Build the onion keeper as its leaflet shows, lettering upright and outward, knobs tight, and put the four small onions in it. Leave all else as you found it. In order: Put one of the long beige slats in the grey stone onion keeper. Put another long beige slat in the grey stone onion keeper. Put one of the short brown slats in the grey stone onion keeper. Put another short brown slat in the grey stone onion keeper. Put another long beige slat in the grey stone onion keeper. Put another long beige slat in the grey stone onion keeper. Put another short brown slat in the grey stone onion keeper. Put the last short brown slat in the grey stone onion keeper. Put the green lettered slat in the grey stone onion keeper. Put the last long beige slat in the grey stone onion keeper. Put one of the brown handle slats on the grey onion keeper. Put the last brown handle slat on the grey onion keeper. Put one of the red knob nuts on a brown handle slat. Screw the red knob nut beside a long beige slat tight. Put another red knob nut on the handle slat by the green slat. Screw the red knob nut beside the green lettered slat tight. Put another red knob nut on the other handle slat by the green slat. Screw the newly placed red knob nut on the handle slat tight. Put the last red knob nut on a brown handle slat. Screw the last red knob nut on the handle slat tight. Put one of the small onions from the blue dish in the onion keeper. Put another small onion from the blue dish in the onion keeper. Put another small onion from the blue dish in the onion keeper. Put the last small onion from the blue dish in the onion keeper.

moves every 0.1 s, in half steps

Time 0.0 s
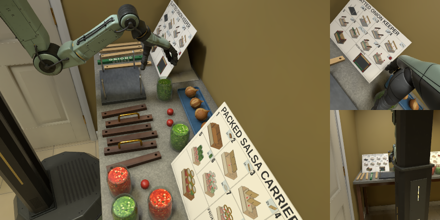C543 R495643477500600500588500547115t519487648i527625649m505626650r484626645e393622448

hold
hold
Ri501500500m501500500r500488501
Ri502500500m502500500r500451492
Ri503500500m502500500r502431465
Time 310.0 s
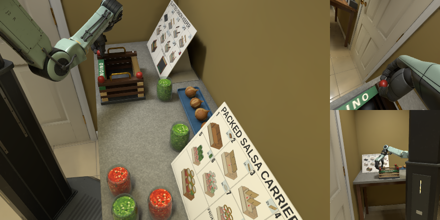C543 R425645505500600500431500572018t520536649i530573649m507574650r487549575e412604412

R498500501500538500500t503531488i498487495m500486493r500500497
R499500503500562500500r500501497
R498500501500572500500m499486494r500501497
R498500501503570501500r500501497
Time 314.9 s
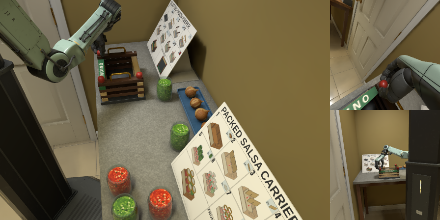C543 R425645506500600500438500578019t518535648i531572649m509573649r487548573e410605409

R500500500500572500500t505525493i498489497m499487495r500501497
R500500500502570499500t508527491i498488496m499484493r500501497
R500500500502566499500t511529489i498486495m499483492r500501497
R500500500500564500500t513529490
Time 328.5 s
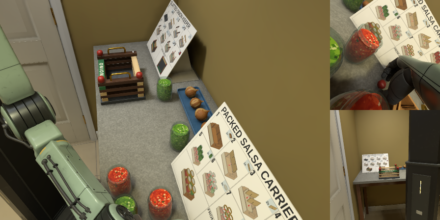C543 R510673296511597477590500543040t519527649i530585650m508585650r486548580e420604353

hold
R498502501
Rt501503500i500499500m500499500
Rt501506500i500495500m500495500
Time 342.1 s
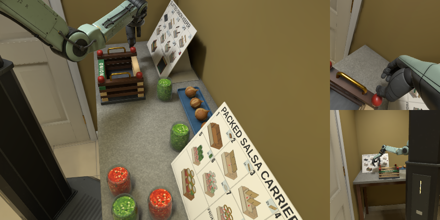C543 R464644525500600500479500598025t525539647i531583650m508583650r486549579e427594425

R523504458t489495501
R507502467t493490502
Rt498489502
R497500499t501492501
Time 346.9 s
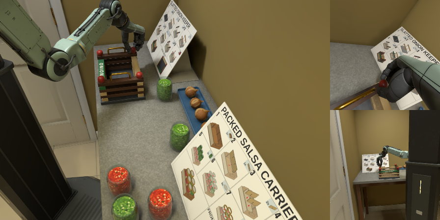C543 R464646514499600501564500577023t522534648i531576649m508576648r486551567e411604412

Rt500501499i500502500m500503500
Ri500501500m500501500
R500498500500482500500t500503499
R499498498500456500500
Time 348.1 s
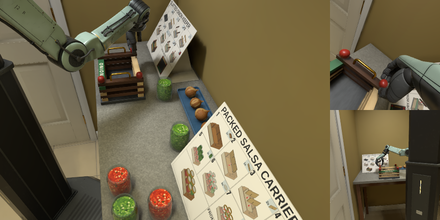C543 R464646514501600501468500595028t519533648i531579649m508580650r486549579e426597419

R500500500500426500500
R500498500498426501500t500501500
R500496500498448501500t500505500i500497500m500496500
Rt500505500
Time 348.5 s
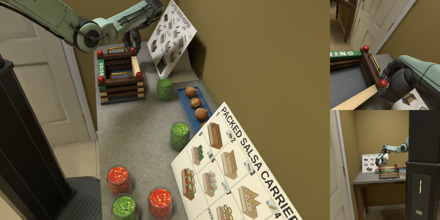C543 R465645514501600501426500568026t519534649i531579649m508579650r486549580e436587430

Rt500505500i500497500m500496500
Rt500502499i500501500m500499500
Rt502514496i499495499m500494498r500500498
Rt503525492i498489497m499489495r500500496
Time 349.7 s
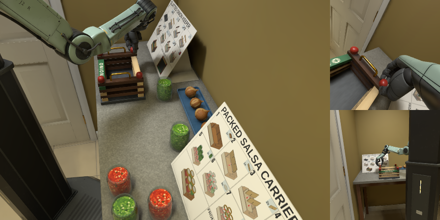C543 R465645514500600500460500592018t519538648i531576649m508574649r486550570e428595421

R498500501502570499500
R499500503501568502500t504528490i498488496m499488495r500501498
R499500503500566500500
R501500502502564499500t503526490i498489496m500489495r500501499
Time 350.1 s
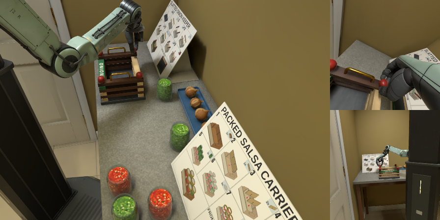C543 R464645514499600500511500599018t519538648i531576649m507574649r486551567e419602413

R501500502502562499500t503525491r500501500
R501500502500560500500
R502500503499560498500i498490497
R502500503501548497500t502512497i499495499m500495498
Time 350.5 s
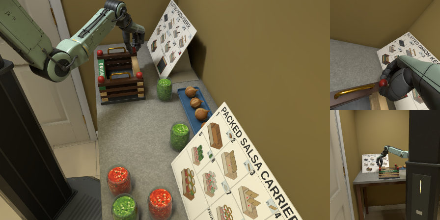C543 R464646514499600500554501584018t518538648i531575649m508574649r486552567e412604411

R502498503502526499500t501500500i500501500m499500500
Rt501500500m500501500
Rt501500500i500501500
Ri500502500m500501500
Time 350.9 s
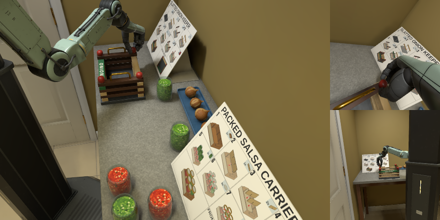C543 R464645514499600501564500577022t518535649i531577649m508575649r486552567e411604412

R500500500t501500499i500502500m500502500
Rt501496499i500506500m500505500r500499501
Rt502495499m500505500r500498505
R500500500500486500500t501498500i500501500m500501500r500498505
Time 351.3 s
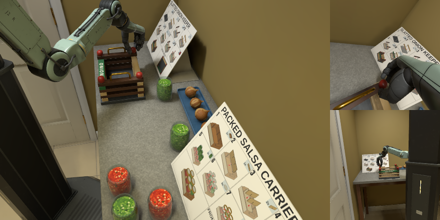C543 R464645514499600501563500577031t519531648i531582649m508580649r486551569e411604411

R500500500499462498500t501501501i499498501m500500501r500499506
R500500500499446498500r500499506
R499500498500440500500r500499506
R499500498501438502500
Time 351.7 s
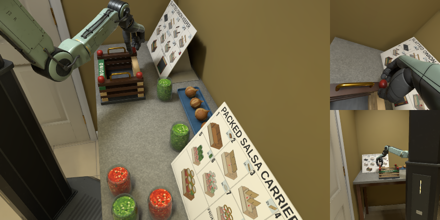C543 R464645514500600500531500595029t519532649i531580650m508580650r486549577e415603412

R500500500501438502500
R502500499500438500500r500500501
R502500499500436500500
R500500500501432502500
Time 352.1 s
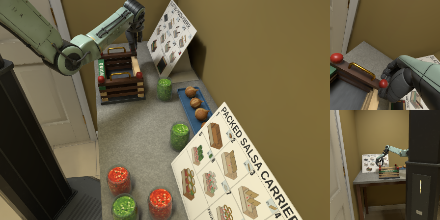C543 R464646514501600501483500599029t519532649i531580650m508580650r486549579e423599416

R500500500498428501500
R500498500498426501500
R500498500500424500500t500501500i500499500m500499500
R499498498500444500500t500505500i500495500m500495500
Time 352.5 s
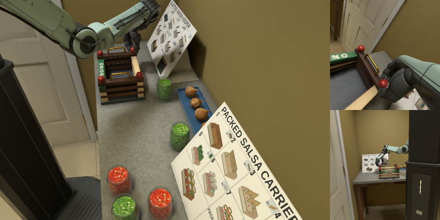C543 R465646514501600501433500574028t519532649i530580650m508580650r486549579e434589427

R499498498499476503500t500506500i500494500m500494500
Rt500505500i500494500m500494500
Rt500502499i500498499m500497499
R499500498t501514496i499493497m500494497r500500499
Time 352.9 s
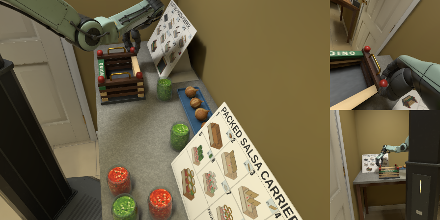C543 R464645514500600501425499566022t519535649i531576651m508575651r486549579e437586430

Rt503525491i498487495m499489494r500500496
Rt504532488i498484495m499485493
Rt503524492i498488496m499489495r500500496
R499498498500504500500t503522493i498489497m500490496r500500497
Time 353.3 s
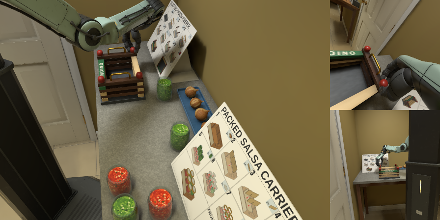C543 R464646514500600501425499566018t519537648i531575650m508574650r486549575e437587430

R499498498500512500500t504523492i498488496r500500497
R500498500499534498500t504522493i498489497r500501497
R499500498499560498500t504523492i498488496m499489495r500501497
R499500498500572500500t504525492m499488495r500501497
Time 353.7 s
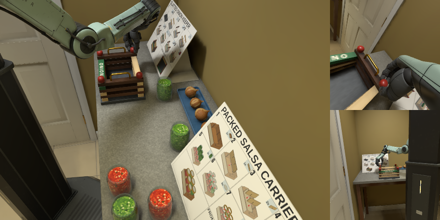C543 R464646514500600500445500584018t518537648i531575650m508575650r486550571e431593424

R500498500501572502500t505527490i497486495m499487494r500501497
R500500500500570500500t507530489i497485495m499485493
R500498500500568500500t508531488r500501498
R501498502502566499500r500501499
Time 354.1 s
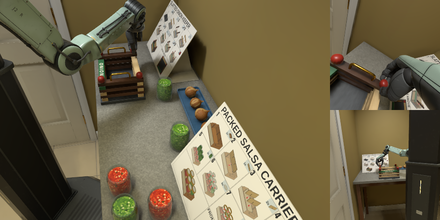C543 R464646514499600500490500599018t516538648i532574650m507575650r486551568e421601415

R501498502502564499500
R501498502499562498500
R503498501499560498500t511530489
R503498501500562500500
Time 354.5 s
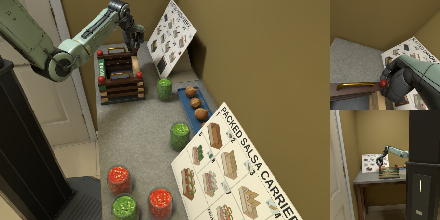C543 R464646514499600501542500591016t514538648i532573650m507574649r486551567e414604411

R503498501500552500500t508517495i498492497m500492497
R500498500500528500500t502501500i500499500m500501501
R500498500499512498500t502499500i500501500m500502501
Rt502499500m500502500
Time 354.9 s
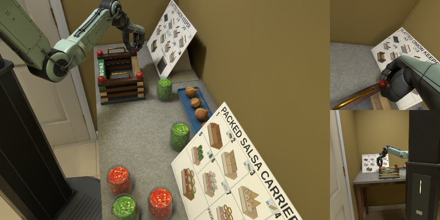C543 R464645514500600501564499577019t512537648i533575650m507574650r486551567e411604411

Rt502500500i499500500m500502500
Rt502500500i499501500m500502500
Rt502496500i500504499m500505500
R500500500t505493500i499507499m500507500r500498505
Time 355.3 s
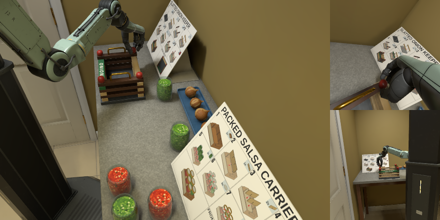C543 R464645514500600501564499577026t514533648i532578649m507579649r486551568e411604411

Rt505494500i499506500m501505500r500497508
R500500500500498500500t504500501i499501501m501500501r500497508
R500500500500478500500r500499506
R500500500500454500500m500498500r500500504
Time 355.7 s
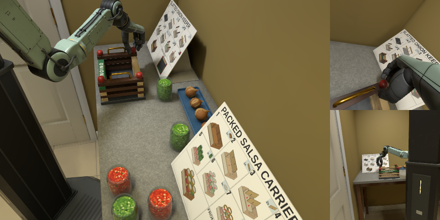C543 R464645514500600500554500584030t519531649i531581650m508580650r486548577e412604411

R502500499500444500500
R502500499500440500500r500500502
R502500499501438502500
R500500500501438502500
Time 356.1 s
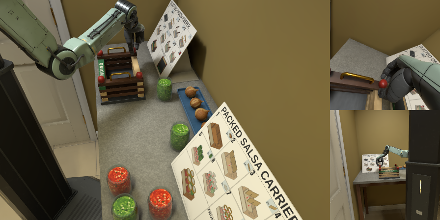C543 R464645514500600501511499599029t519532649i531580650m508580650r486548580e417602412

R500500500500436500500
R499500498500432500500
R501500497500430500500
R500500500498428501500
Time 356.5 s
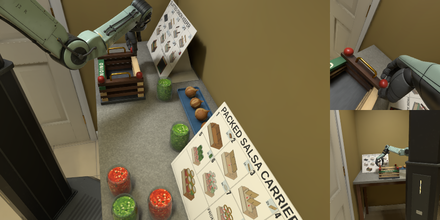C543 R464646514501600501466500594029t519532649i531580650m508580650r486548580e426597419

R500500500498426501500
R500498500501428502500t500502500i500498500m500498500
R500498500499454503500t500506500i500494500m500495500
R499498498498484501500i500499500m500495500
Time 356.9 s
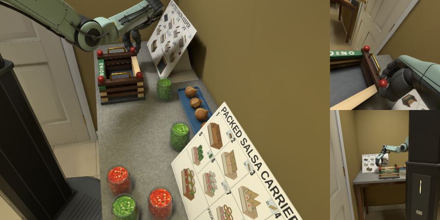C543 R465646514500600501425499567023t519535649i531577650m508576650r486548580e436587430

Rt500505500m500495500
R499498498500500500500t501502499i499498499m500499499
Rt502512496i499492498m500495497r500501498
Rt503523492i498487497m500489495r500500496
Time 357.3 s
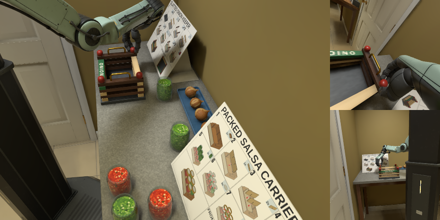C543 R465646514500600501425499566020t519537648i531576650m508575649r486549579e437586430

Rt504528490i498486496m499487494
Rt503522493i498489497m499490496r500500496
R499498498500506500500r500500497
R499498498500518500500r500500497
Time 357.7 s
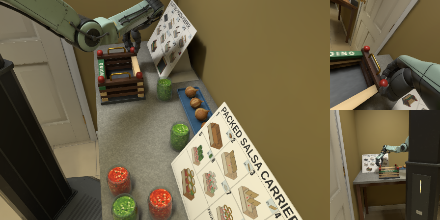C543 R464646514500600501428499569018t518537648i531575650m507574649r486548574e436587430

R500500500500542500500r500501497
R500500500500564500500t505525491i498488496m500489495r500501497
R500498500500574500500t507528490i498487496m500487495r500501497
R500500500500572500500t508526491m500488495r500501497
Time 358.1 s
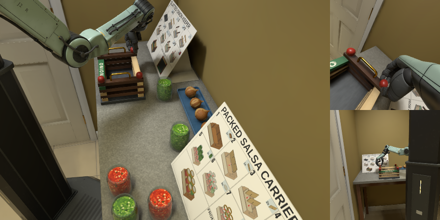C543 R464646514499600500468500595017t513538648i532574650m508575650r486550570e428596421

R501500502500570500500t511529490i497487496m499485494
R501498502500568500500t513530489i496486495r500501498
R500498500501564497500r500502499
R497498499499562498500t515529489i496484494m500490495
